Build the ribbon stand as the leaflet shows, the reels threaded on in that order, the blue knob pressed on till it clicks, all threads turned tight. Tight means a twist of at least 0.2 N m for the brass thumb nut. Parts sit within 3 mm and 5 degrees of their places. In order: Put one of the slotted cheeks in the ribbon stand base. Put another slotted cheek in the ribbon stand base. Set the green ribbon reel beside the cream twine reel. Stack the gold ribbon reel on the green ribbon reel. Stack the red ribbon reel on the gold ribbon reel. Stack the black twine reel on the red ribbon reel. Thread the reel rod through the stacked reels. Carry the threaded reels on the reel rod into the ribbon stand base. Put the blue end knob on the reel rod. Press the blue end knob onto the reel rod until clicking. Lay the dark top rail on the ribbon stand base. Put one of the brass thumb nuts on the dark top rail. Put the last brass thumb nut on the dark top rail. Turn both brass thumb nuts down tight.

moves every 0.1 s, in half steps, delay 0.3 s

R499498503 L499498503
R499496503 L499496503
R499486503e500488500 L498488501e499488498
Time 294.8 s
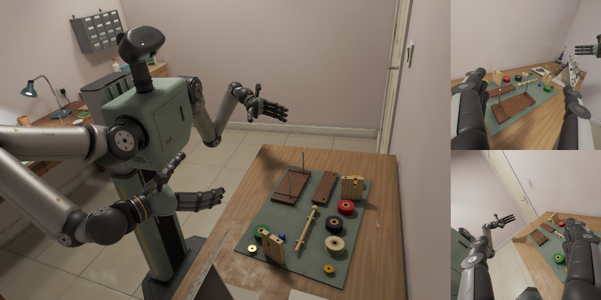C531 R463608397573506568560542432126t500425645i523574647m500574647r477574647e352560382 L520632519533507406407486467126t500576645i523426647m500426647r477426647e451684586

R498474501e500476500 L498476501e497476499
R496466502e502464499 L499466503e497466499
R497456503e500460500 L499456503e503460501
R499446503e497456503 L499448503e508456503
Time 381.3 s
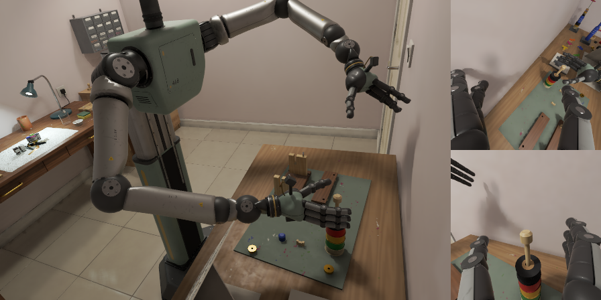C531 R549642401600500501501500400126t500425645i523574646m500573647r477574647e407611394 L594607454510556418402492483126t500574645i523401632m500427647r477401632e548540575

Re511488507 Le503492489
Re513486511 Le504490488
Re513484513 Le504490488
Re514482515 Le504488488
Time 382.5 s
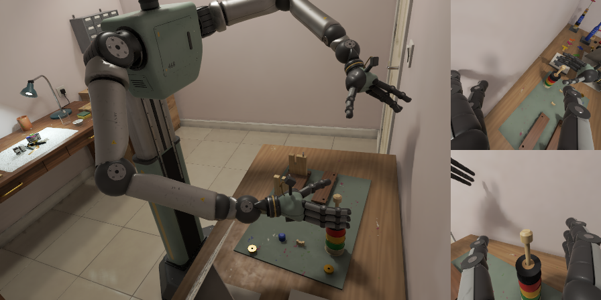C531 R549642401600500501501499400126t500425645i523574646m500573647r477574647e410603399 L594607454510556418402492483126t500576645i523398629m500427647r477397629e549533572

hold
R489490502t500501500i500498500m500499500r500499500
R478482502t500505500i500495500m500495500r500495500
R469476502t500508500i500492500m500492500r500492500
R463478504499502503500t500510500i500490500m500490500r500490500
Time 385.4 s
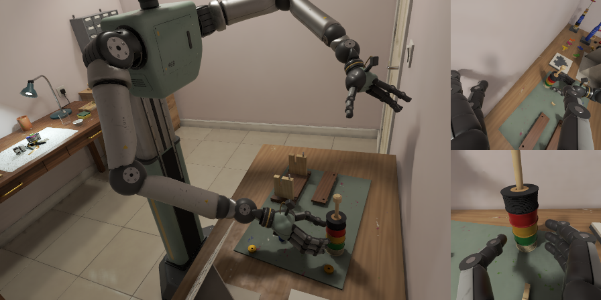C531 R542677402592530475474501403065t500458645i523541647m500540647r477541647e413612411 L594607454510556418402492483126t500576645i523398629m500427647r477397629e549533572

hold
hold
hold
hold
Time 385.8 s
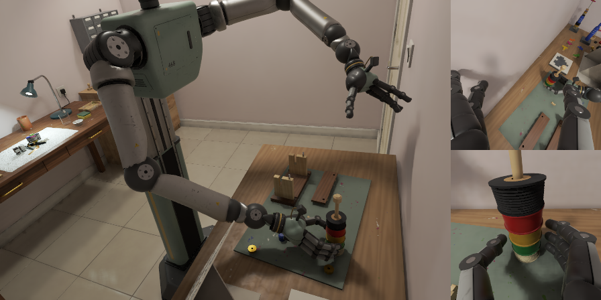C531 R549681401592530476475501403065t500457645i523541647m500540647r477541647e421614415 L594607454510556418402492483126t500576645i523398629m500427647r477397629e549532572

hold
hold
R499498498
hold
hold
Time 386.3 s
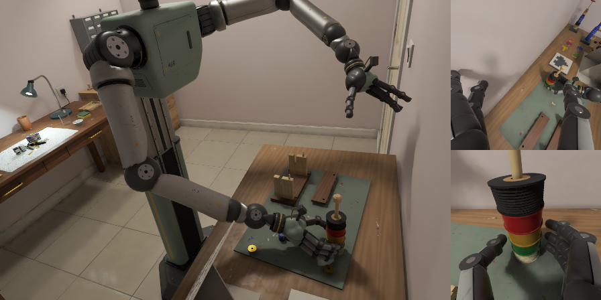C531 R549681401592530476475501403065t500457645i523541647m500540647r477541647e421614415 L594607454510556418402492483126t500576645i523398629m500427647r477397629e549532572

hold
Rt500503500i500497500m500497500r500497500 L498498501498476536500t500497500m500503500
Rt500507500i500493500m500493500r500493500 L498498501495452573500t500493500m500506500
Rt500510500i500490500m500490500r500490500 L498498501494442583500t500490500m500509500
Rt500512500i500488500m500488500r500488500 L497496502494442583500t500489499m500510499
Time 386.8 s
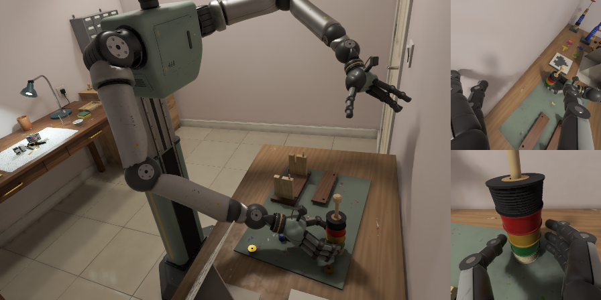C531 R549681400592530476475501403065t500457645i523541647m500540647r477541647e421614415 L594607454510556418402492483126t500576645i523398629m500427647r477397629e549532572

Rt500503500i500499500m500499500r500499500 L496496500494442583500t500491499m500511499
Rt500508498i500499499m500497499r500498499 L497496499493442586500t500492500m500510500
Rt500515495i500496498m500492497r500496498 L497496499493442586500t500494500m500510500
Rt500520494i500492498m500489497r500491498 L498498501495442585500t500494500m500511500
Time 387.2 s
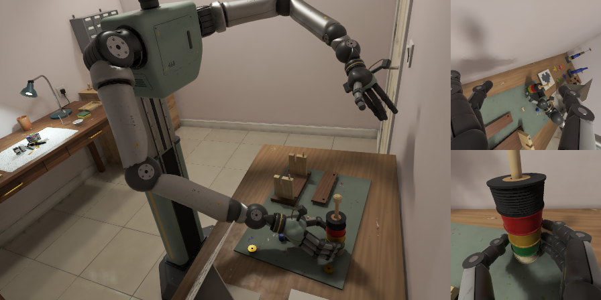C531 R549681400592530476475501403050t500465646i523532647m500532647r477532647e421614415 L594607455509556418435441452112t500566645i523398629m500436647r477397629e550539575

R498488501t500518495m500488498 L498498501494442583500t500493500m500512500e501520497
R497476502t500520495i500489499m500483497r500488498 L497496499494442583500t500492500m500512500
R495458503498500501500r500488498 L497496499495442585500t500492500m500512500
R492446510494498506500e478480464 L497498502495442585500t500492500m500512500
